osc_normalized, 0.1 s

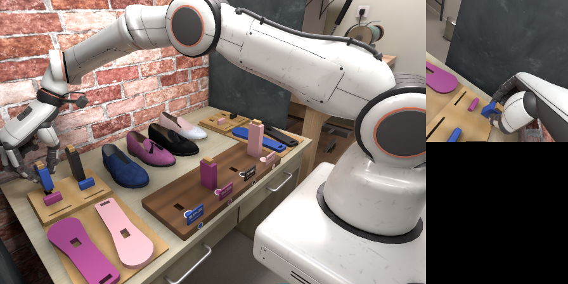R 761 357 93, 7 -1 -100, 3 100 -1, 17, tips 21 46 176, 34 83 179, 8 85 178, -14 58 83, -30 58 74. Base. Camera 28 453 495, 60 -64 -48, -73 -68 0

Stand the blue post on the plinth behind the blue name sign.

[-0.083, -0.065, 0.062, 0.000, 0.000, 0.000, 0.97, 0.000, 0.000, 0.000, 0.000, 0.000, 0.000, 0.000, 0.000, 0.000, 0.000, 0.000, 0.000, 0.000, 0.000, 0.000, 0.000, 0.000, 0.000]
